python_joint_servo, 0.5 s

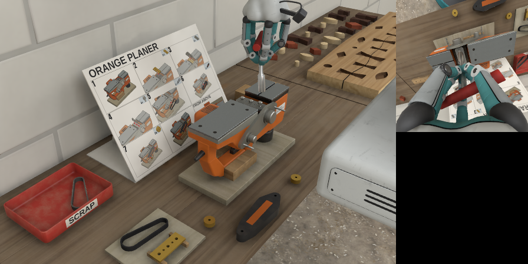R joints 23 18 117 5 47 -47, 481 -158 292, -2 7 -100, 93 36 1, 4, tips 0 -8 146, 9 -3 148, 7 9 146, -6 9 147, -9 -2 147. Torso joints 811. Base. Camera -1 673 698, 53 -65 -54, -78 -63 0
arm.servo_j([0.396, 0.314, 2.044, 0.085, 0.827, -0.820])
arm.gripper.move(0.004)
arm.move_thumb(0.000, -0.008, 0.146)
arm.move_index(0.009, -0.003, 0.148)
arm.move_middle(0.007, 0.009, 0.146)
arm.move_ring(-0.006, 0.009, 0.147)
arm.move_little(-0.009, -0.002, 0.147)
torso.move(0.811)
base.move(0.000, 0.000, 0.000)

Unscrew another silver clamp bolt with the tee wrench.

arm.servo_j([0.364, 0.330, 2.021, 0.020, 0.838, 0.239])
arm.gripper.move(0.025)
arm.move_thumb(0.002, 0.016, 0.127)
arm.move_index(-0.015, 0.007, 0.130)
arm.move_middle(-0.011, -0.014, 0.124)
arm.move_ring(0.018, -0.023, 0.112)
arm.move_little(0.012, 0.004, 0.132)
